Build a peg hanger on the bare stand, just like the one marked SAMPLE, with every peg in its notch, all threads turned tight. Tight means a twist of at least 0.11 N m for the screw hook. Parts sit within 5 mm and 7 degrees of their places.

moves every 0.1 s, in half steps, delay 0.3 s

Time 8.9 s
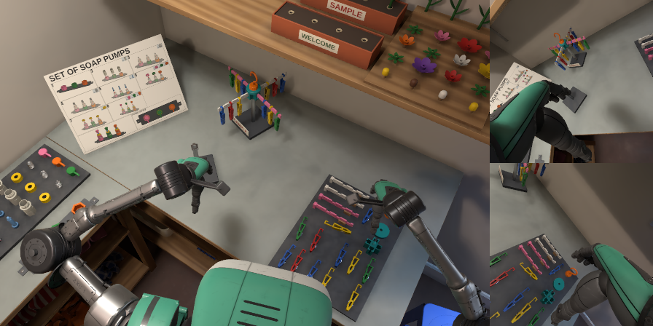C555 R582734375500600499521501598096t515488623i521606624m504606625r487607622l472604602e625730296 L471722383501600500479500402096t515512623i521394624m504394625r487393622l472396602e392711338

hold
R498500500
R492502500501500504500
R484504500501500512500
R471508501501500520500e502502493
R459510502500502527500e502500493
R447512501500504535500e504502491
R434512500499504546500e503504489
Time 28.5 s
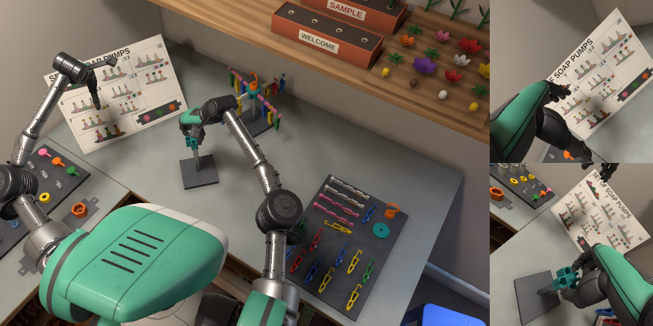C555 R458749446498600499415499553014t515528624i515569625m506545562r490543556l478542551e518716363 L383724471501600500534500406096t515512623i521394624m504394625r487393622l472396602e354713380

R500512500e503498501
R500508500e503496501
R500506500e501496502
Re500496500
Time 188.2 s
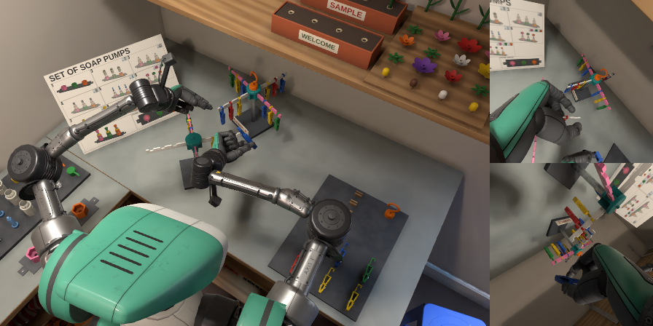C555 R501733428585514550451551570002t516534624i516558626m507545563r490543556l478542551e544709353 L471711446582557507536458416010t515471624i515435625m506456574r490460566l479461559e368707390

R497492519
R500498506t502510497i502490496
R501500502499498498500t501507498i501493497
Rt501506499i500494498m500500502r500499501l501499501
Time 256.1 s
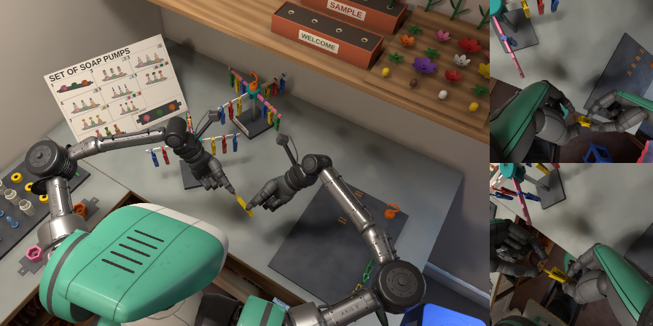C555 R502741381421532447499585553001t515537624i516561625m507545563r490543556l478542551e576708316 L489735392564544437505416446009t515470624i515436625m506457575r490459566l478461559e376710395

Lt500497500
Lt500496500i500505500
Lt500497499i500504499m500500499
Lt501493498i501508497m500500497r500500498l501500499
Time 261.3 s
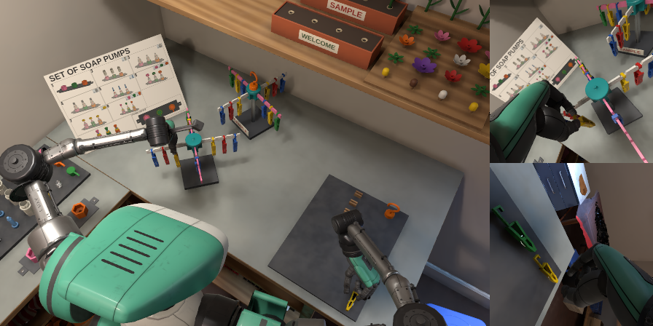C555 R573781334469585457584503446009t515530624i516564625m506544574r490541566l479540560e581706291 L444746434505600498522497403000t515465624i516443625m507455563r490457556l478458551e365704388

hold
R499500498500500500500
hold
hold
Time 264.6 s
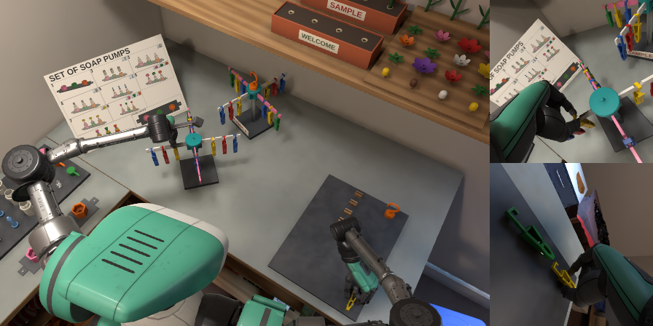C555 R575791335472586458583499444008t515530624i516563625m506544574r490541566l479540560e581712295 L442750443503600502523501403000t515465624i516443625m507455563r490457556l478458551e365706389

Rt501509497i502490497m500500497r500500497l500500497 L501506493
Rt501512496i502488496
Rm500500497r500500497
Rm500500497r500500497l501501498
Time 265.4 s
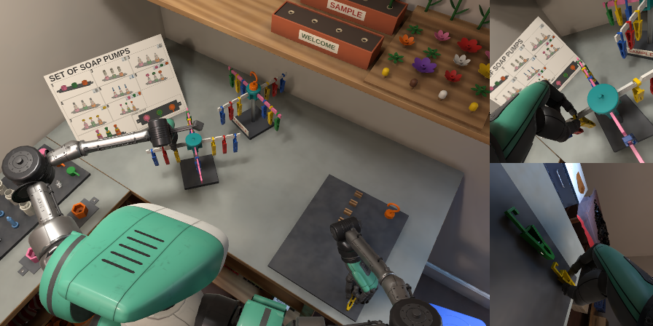C555 R575791335472586458583499444002t515534624i516559625m506544570r490541562l479540556e581712295 L442753442504600503524502403000t515465624i516443625m507455563r490457556l478458551e365707389

Rm500500497r500501497l500500498
hold
Rm500500497l500501498
hold
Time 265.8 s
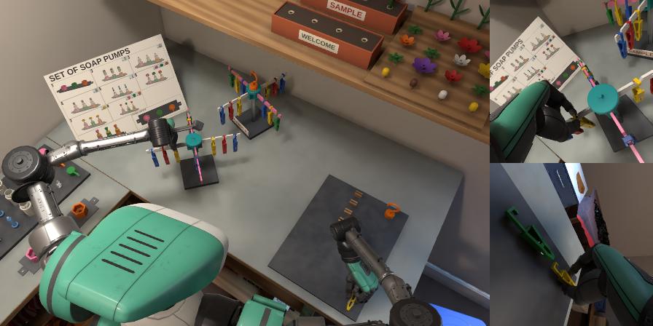C555 R575791335472586458583499444003t515534624i516559625m506544567r490541559l479540554e581712295 L442753442504600503524502403000t515465624i516443625m507455563r490457556l478458551e365707388

Rm500501498r499501499
hold
hold
hold
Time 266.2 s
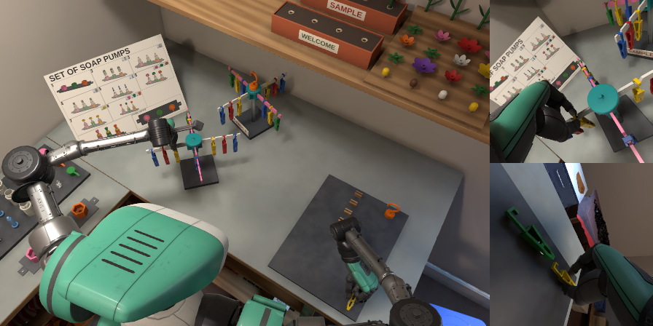C555 R575791335472586458583499444003t515534624i516559625m507544564r490541557l479541552e581712295 L442753442504600503524502403000t515465624i516443625m507455563r490457556l478458551e365707388

hold
hold
hold
hold
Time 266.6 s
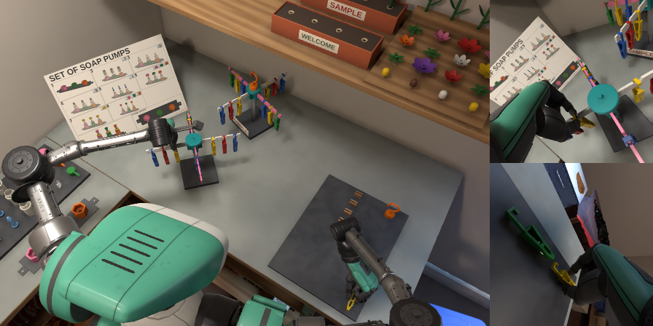C555 R575791335472586458583499444003t515534624i516559625m507545563r490542556l478541551e581712295 L442753442504600503524502403000t515465624i516443625m507455563r490457556l478458551e365707388

hold
Lt502491497i501509497
Lt501496499i501503499
Lt500501500i500499500
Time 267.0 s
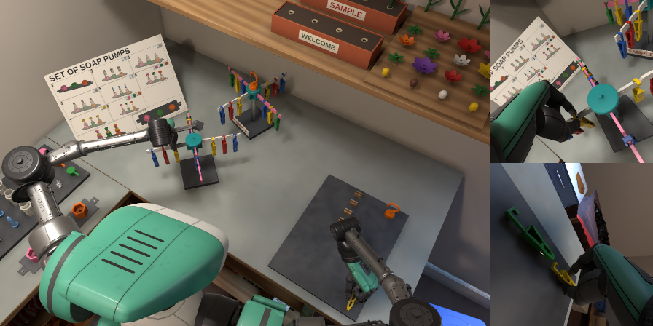C555 R575791335472586458583499444003t515534624i516559625m507545563r490542556l478541551e581712295 L442753442504600503524502403000t515465624i516443625m507455563r490457556l478458551e365707388

Li500499500
Lt500502500i500499500
Lt500502500i500498500
Lt500504500i500496500
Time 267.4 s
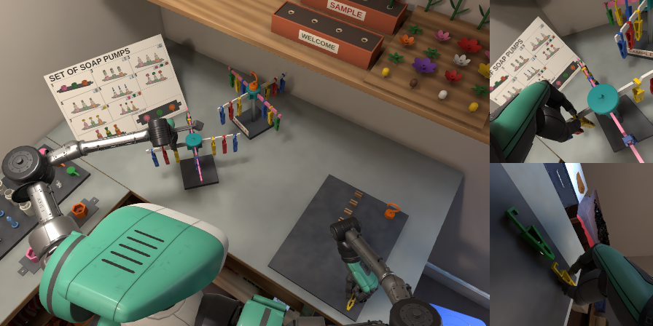C555 R575791335472586458583499444003t515534624i516559625m507545563r490542556l478541551e581712295 L442753442504600503524502403002t515465624i516442626m507455563r490457556l478458551e365707388

Li499496500m500500501
Lt500502500i499496500m500499504r500502503l500501501
Lm500500505r500502506l501502505
Rt502511497r500501500 Lm500501508r500501505l500502504
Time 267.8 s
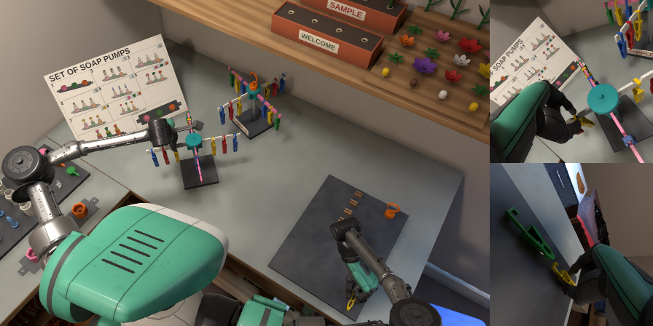C555 R575791335472586458583499444003t515534624i516559625m507545563r490542556l478541551e581712295 L442753442504600503524502403006t515468624i516440626m507455563r490457556l478458551e365707388

R500496500 L500494500r500500503l501502506
R499490498 L500484500m500500502r500500502
R499472498 L501466497500502500500m499500502r500500502l501501504
R498454501501498502500 L504452494502506499500r500500502
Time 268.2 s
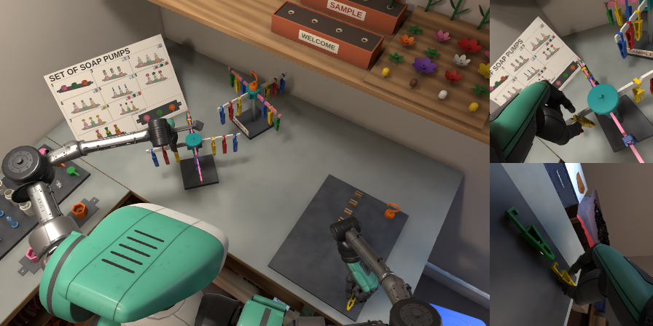C555 R575791335472586458583499444003t515534624i516559625m507545563r490542556l478541551e581712295 L442753442504600503524502403010t515470624i515435626m507455568r490459561l478460554e365707388

R488442513504490509500e501484487 L516454485505522496500r500500502
R475444525507478519500e494476491 L529464476509540494500m500500502r500500502
R458456540513464532500e496476501 L544482465510560492500
R444472555518450545500 L555494459511574489500r500500501
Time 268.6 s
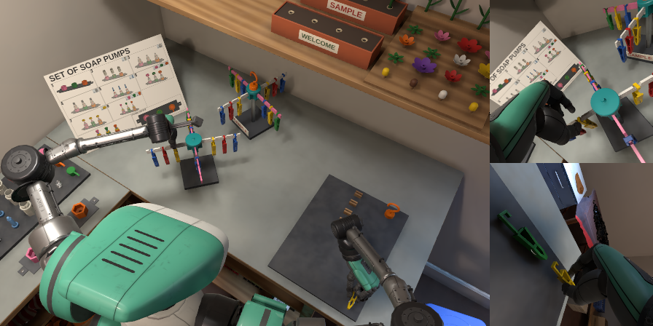C555 R575786335472586458583499444003t515534624i516559625m507545563r490543556l478541551e582711293 L443747442504600503523502403009t515470624i515435626m506456572r490459563l479461559e365706388

R436480566521444552500 L560500457512582487500e462520474
R434482567521442554500 L561500454514584486500e466518475
R432484568521440554500 L561500454514582486500e476516482
R432484568523440553500 L559498455514582486500e485514489
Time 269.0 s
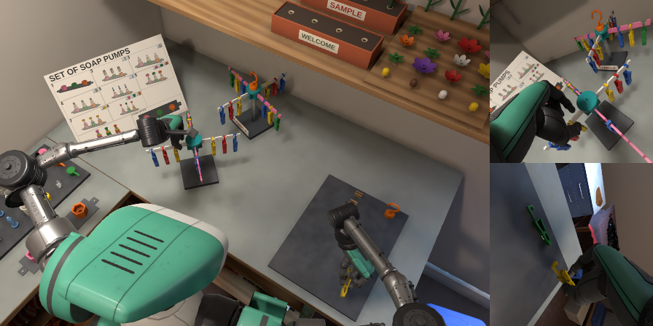C555 R567777342464583458591521465003t515534624i516559625m507545563r490543556l478541551e581707293 L451742436511599507485508401009t515470624i515435626m506456574r490459565l479461559e360707385

R432486568523442553500 L558500457512578487500
R433484570523442553500 L555500461511576485500
R431486570522442556500 L552500464509570486500
R429484569522442556500 L551498467510568487500
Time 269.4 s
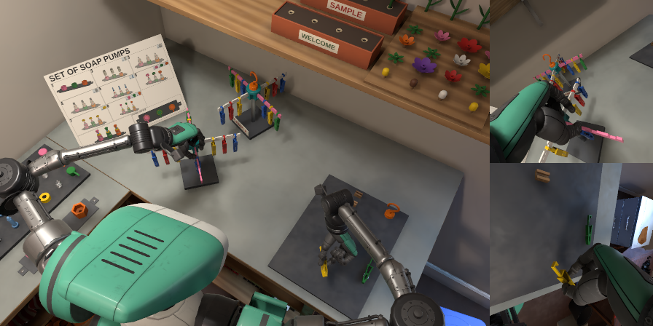C555 R553773356453574452582557508003t515534624i516559625m507545563r490543556l478541551e580705297 L464742427524597506435520427009t515470624i515435626m506456574r490459565l479461559e355710381

R429484569524442555500 L551500467510566487500
R430484569523442553500 L551498465510568487500
R430486569521442554500e477516576 L552500464512570487500
R429486569522442556500 L555498461514574486500e573530544
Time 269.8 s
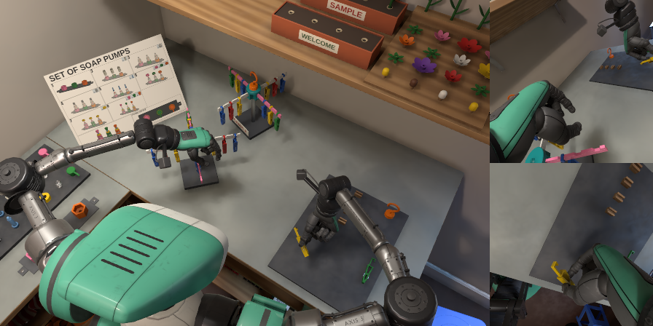C555 R539770370449563442544577545003t515534624i516559625m507545563r490543556l478541551e579705306 L475741419533594499410531468009t515470624i515435626m506456574r490459565l479461559e358713385

R427484572522442556500 L560500461514576486500e587528545
R429484569522444556500 L560500461512576487500e601526542
R429486565521446554500 L551514467509558490500
R434486561520448550500 L537522474506536493500
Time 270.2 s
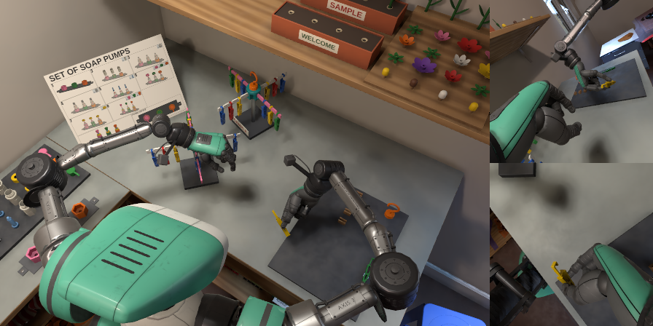C555 R525766383454554430491576565003t515534624i516559625m507545563r490543556l478541551e574708321 L486742411539592489410540516009t515470624i515435626m506456574r490459565l479461559e370719392

R449490544515462537500 L520524486503516497500
R467492526510476524500 L510516494502506499500
R485496512
R494500502501496504500
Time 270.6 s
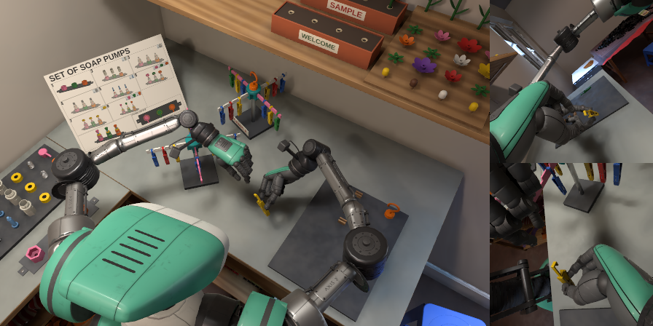C555 R512763397464550421441553561003t515534624i516559625m507545563r490543556l478541551e563717339 L497744404538590479427544553009t515470624i515435626m506456574r490459565l479461559e387724399

R500500500 L499500498
hold
hold
L502502499
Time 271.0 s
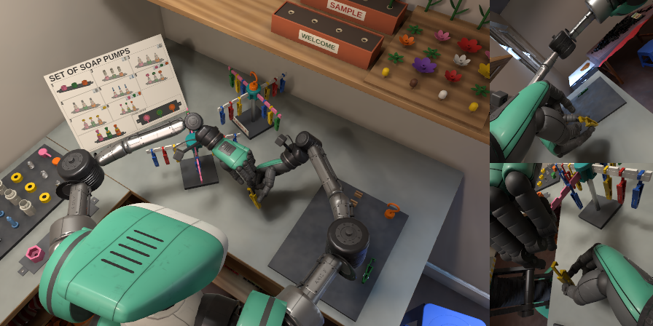C555 R507762400467550420429544556003t515534624i516559625m507545563r490543556l478541551e557720345 L498746403538590479429543555009t515470624i515435626m506456574r490459565l479461559e389725399

L506506498498498501500
L509514496
L510518494498498501500
L509520494498498501500
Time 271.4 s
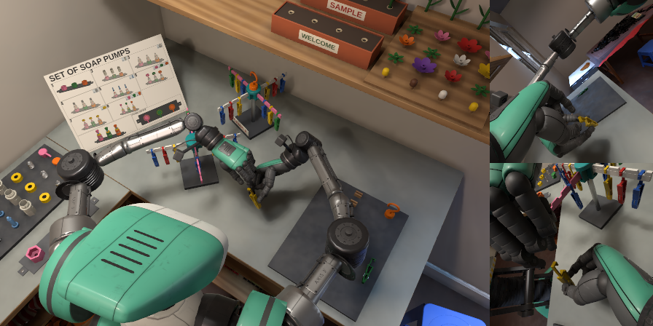C555 R507762400468550420429544556003t515534624i516559625m507545563r490543556l478541551e557720345 L498746403538590479429543555009t515470624i515435626m506456574r490459565l479461559e388726399

L507516495
L505512496
L505508496
hold
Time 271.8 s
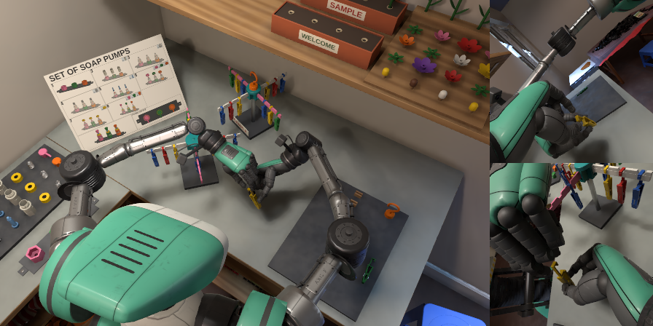C555 R507762400467550420429544556003t515534624i516559625m507545563r490543556l478541551e557720345 L500750402538590478428544553009t515470624i515435626m506456574r490459565l479461559e389727399

hold
hold
Lt500496501i500506500
hold
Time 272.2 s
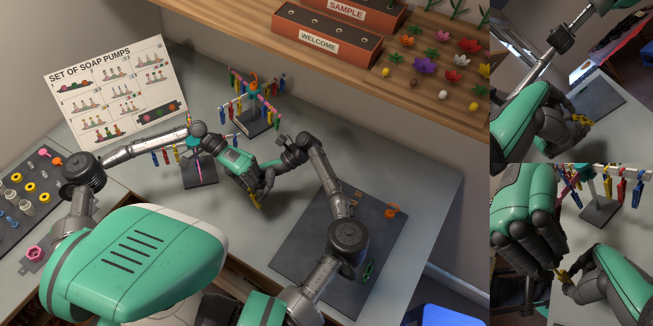C555 R507762400467550420429544556003t515534624i516559625m507545563r490543556l478541551e557720345 L501752402538590478427544553009t515470624i515435626m506456574r490459565l479461559e390728399

Lt500496500i501506500
Lt500494500i501506500
Lt500494500i501506500
Lt500497499i500503499
Lt500494497i501507497m500500499r500500499l500499499
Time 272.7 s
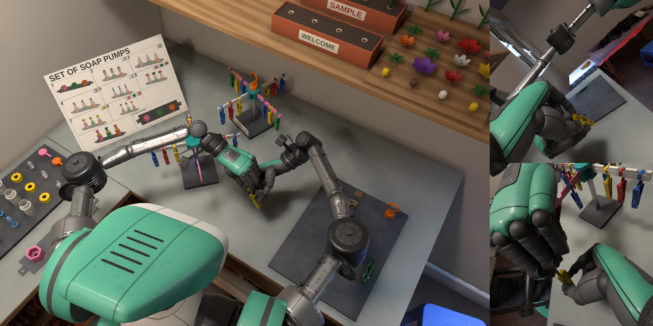C555 R507762400467550420429544556003t515534624i516559625m507545563r490543556l478541551e557720345 L501752402538590478427544553003t515467625i516441626m506456574r490459565l479461559e390728399

Lt501489495i502511495m500500497r500500497l501500497
L500500500t501488496i502512496
Lt501488496m500500497r500500497l501500497
Lm500500497r500500497l501500497
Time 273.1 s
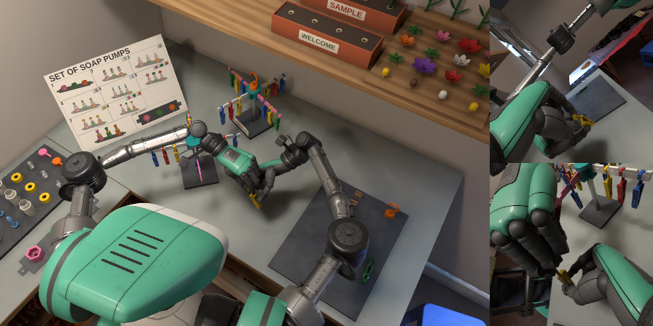C555 R507762400467550420429544556003t515534624i516559625m507545563r490543556l478541551e557720345 L501752402538590478427544553001t515466625i516442626m506456574r490459565l479461559e390728399

Lm500500497
Lm500500497r500500497l500500498
Rt501506498i501494498
Rt500501500i500499500 Lm500500497r500499497l500499498
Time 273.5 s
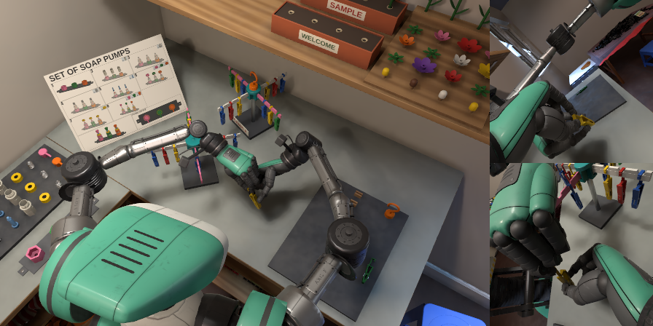C555 R507762400467550420429544556003t516534624i516559625m507545563r490543556l478541551e557720345 L501752402538590478427544553000t515465624i516443626m506456570r490459561l479461555e390728399

Rt500499500i500501500
Rt500498500i500501500
Rt500498500i500502500 Lm500500497r499499499l500499499
Rt500498500i500502500
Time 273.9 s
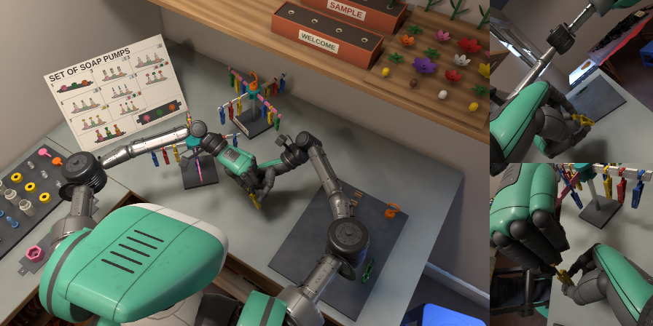C555 R507762400467550420429544556004t516533624i516560626m507545563r490543556l478541551e557720345 L501752402538590478427544553000t515465624i516443626m506456567r490459558l479460553e390728399

Rt500498500i499502500
Lm500499499r500499499l500499499
hold
hold
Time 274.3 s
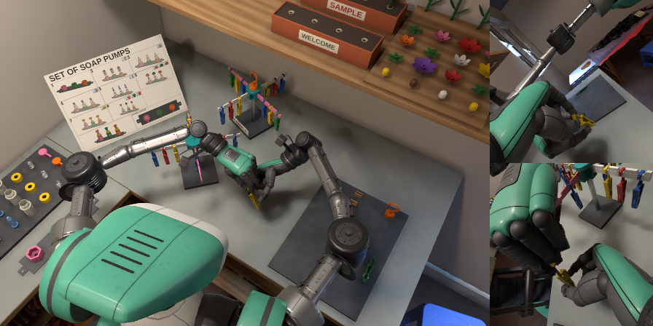C555 R507762400467550420429544556008t515531624i516563626m507545563r490543556l478541551e557720345 L501752402538590478427544553000t515465624i516443626m506456564r490458557l479459552e390728399

R501498502
R503494507
R510488513499502498500
R518482523500506496500 L498500501501500502500
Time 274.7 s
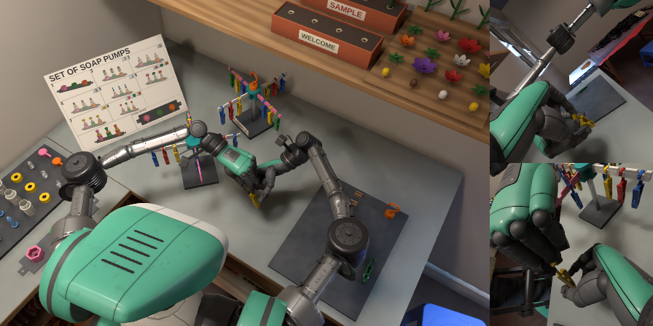C555 R507762400467550420429544556009t515530624i515564626m507545563r490543556l478541551e557720345 L501752402538590478427544553001t515465624i516443626m506455563r490457556l478458551e390728399

R535484516497518488500 L494498502501496504500
R555494491491536473500e547468456 L487496510500488506500
R575506461487552462500m500500502r500499501l500499501e577456418 L478492515502480510500t503489497i502512495e468474495
R585514443486564454500r500498504l500499504e584452393 L473488519503474514500
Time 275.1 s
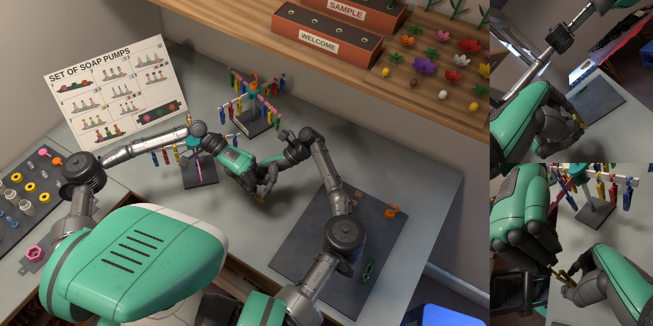C555 R510759404466550421432545558010t515530624i515564626m507545563r490543556l478541551e555719346 L501752402537590478427543553001t514464624i516443626m506455563r490457556l478458551e390728399

R587516437486568449500m500499507r500499503l500499503 L470486523504470516500
R586518435486570448500m500499504r500499507l501499506 L467490526502468516500
R586518435484570448500m500499507r500499505 L466490529502468516500
R586518436484570448500m500500505r500499505l501499504e530474408 L466490529502468516500e480480493
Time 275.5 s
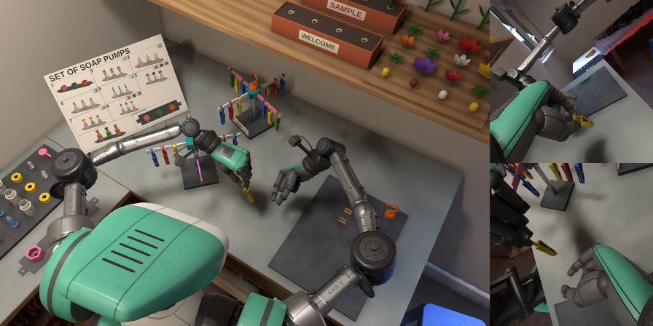C555 R524761397452555432472565571009t515530624i515564626m507545564r490541559l478540554e568712333 L496750406533593485417536542001t516465624i516444625m506455563r490457556l478458551e385723398

R586516436484570448500m500500505r500500502e519478419 L467488526502468516500e471466488
R584516436484570448500r500500502e513486430 L467488526502470516500e473460487
R584516436482570449500 L465486527504470516500
R584518436482570449500 L466490529503468518500
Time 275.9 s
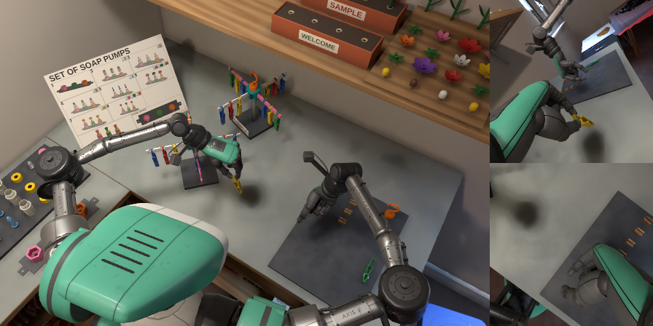C555 R542766384445568451532571562009t515530624i515564626m507543572r490540565l479539559e578705311 L489749412524597492406526522001t516465624i516444625m506455563r490457556l478458551e378718396

R585518438481570447500e509518462 L466490529503468518500
R585518438481570447500e505516474 L468490528502468516500
R583518437481570447500m499500501e503512486 L467490526504470516500
R581518438483570446500e501504491 L467492526504472516500
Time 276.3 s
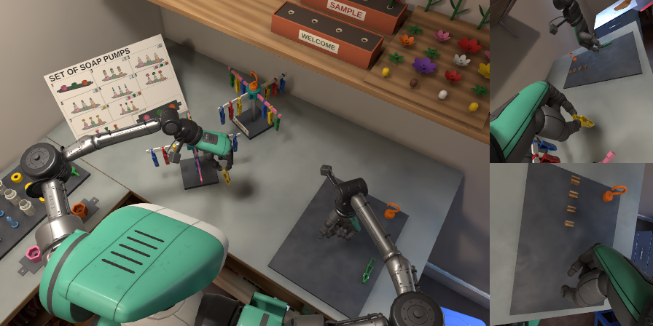C555 R559770372451582469578556527009t515530624i515564626m507544574r490540566l479539559e580705298 L482746418514599498401514501001t516465624i516444625m506455563r490457556l478458551e373711394

R580520440482568449500e501502502 L467502520501476514500
R575524444483564451500 L465516510501484508500
R560532457484552461500 L466522501501492504500
R536542473490532476500 L475520497
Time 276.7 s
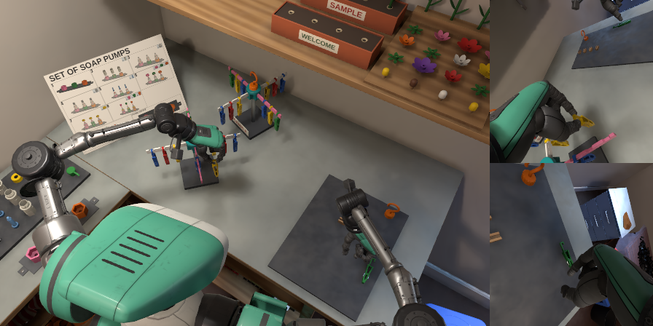C555 R576774359471593479594524478009t515530624i515564626m506543574r490540566l479539559e581708293 L475745423503600502402504481001t516465624i516444625m506455563r490457556l478458551e371706392

R516542487496516489500 L487510499
R505532496
R502518499
hold
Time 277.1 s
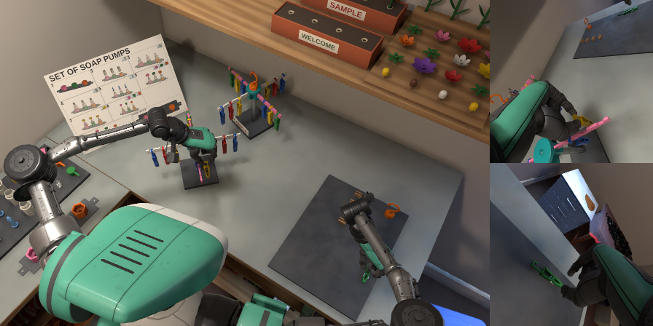C555 R587782352486597478586501449009t515530624i515564626m506543574r490540566l479539559e581709295 L469749424500600503403501476001t516465624i516444625m506455563r490457556l478458551e366707389

hold
hold
hold
R500504500499500498500 L497500499498500501500
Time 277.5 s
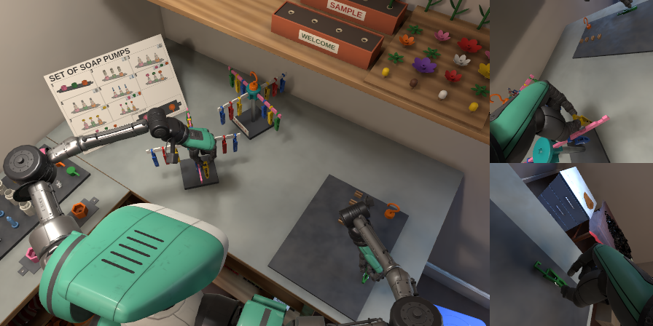C555 R588785351487597478585500447009t515530624i515564626m506543574r490540566l479539559e581710296 L469749424500600503403501476001t516465624i516444625m506455563r490457556l478458551e366707389

R500510500 L493500499
R500516500 L488502498497500499500
R498520501498500501500 L488504496497500499500
R497520499 L488506496
R500518500 L488508498
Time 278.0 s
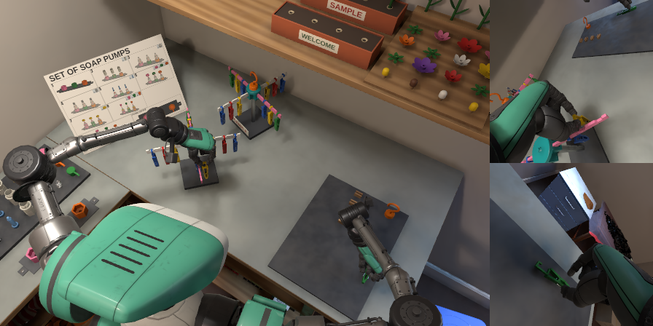C555 R588786352487597477585499447009t515530624i515564626m506543574r490540566l479539559e581710297 L468749423500600502403500476001t516465624i516444625m506455563r490457556l478458551e366707389

R502512499 L488506498
R500506500 L488504496
Re501508497 L488502496
R499500498 L490500497
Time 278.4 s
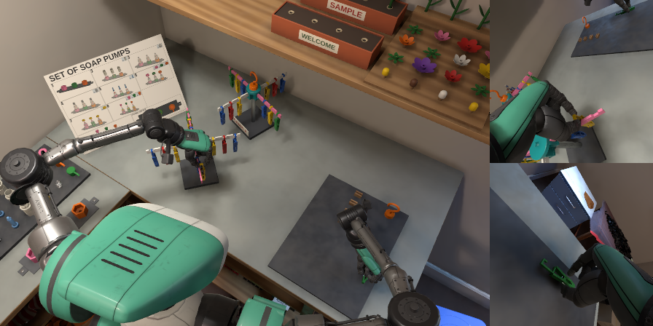C555 R587790352487596476585499447009t515530624i515564626m506543574r490540566l479539559e581711298 L465751423500600501403501476001t516465624i516444625m506455563r490457556l478458551e364708388

hold
hold
L500500500
Li501510496
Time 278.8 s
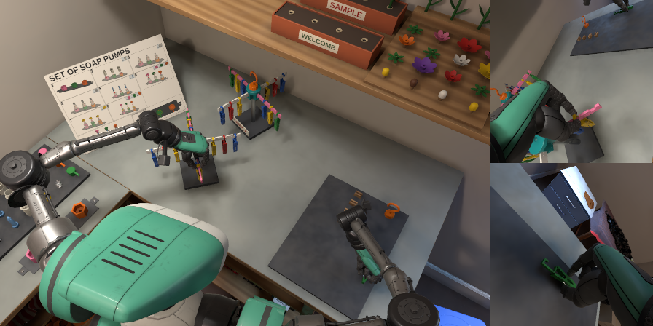C555 R587791351487596476585499447009t515530624i515564626m506543574r490540566l479539559e581712298 L463751422500600501403501476001t516465624i516444625m506455563r490457556l478458551e362709386

hold
hold
Rt500501500i500498500 L499502498
Rt500505500i501494500 L499504498500502500500
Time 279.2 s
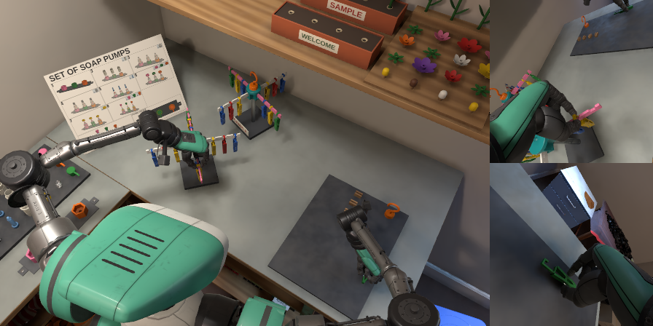C555 R587791351487596477585499447009t515530624i515564626m506543574r490540566l479539559e581712298 L463751422500600501403501476001t516465624i516444625m506455563r490457556l478458551e362709386

L499508498
Rt500505500i501494500 L501510502
Rt500501500i500498500 L503510501
Rt500504499i501494498m500500499r500500499 L504506500
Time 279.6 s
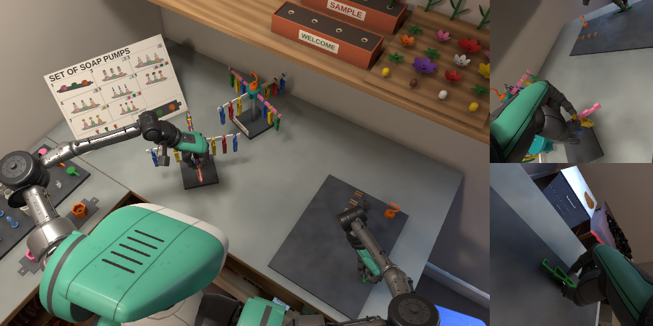C555 R587791351487596477585499447007t515531624i515562626m506543574r490540566l479539559e581712298 L463752422500600501403500476001t516465624i516443625m506455563r490457556l478458551e361709386

R500500500t500509497i501490496m501500497r500500497l500500498
Rt501512496i502488495l501500497
Rm500500497r500500497 L500500500
Rt501512496i502489496m500500497r500500497l501501497
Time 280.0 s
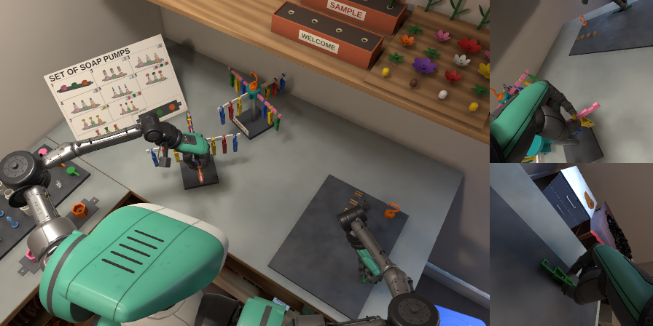C555 R587791351487596477585499447003t515533625i516558626m506544574r490540566l479539559e581712298 L464753422500600501403501477001t516465624i516443625m506455563r490457556l478458551e362710387

Rm500500497r500500497
Rm500500497r500500497l500500498
Rm500500497r500500497l500500498 Lt500494498i501506498
Lt499500500i500501500
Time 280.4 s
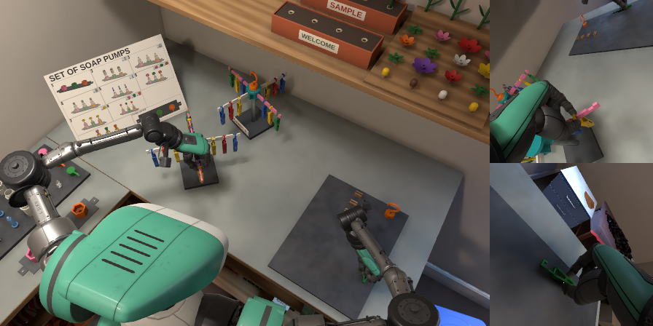C555 R587791351487596477585499447002t515534624i516558625m506544570r490540562l479540555e581712298 L464753422500600501403501477001t516465624i516443625m506455563r490457556l478458551e362710387

Rm500500497r500501497l500501498 Lt500501500i500499500
Lt501502500i500498500
Rt502511497m500500497 Lt501502500i500498500
Rr499501499l500501499 Lt500502500i499497500
Lt499503500i499495500m500502503r500500503l500501503
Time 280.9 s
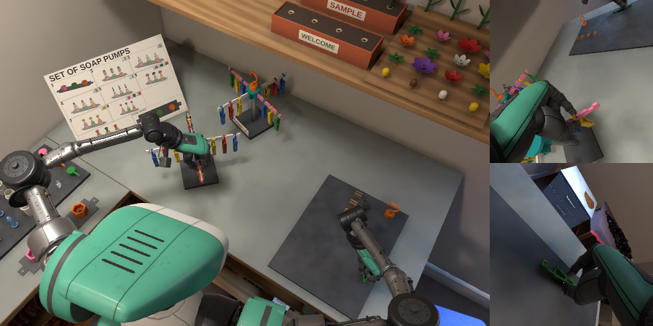C555 R587791351487596477585499447002t515534624i516558625m507544566r490540558l479540553e581712298 L464753422500600501403500477003t515466625i516442626m506455563r490457556l478458551e362710387

Rt501512496m500501499r500501499l500501499 Lm500501504r500501504
Lm500501507r500503504l501502506
Lr500502505
R500496500r500501500 L500494500m500500503r500500504l500500503
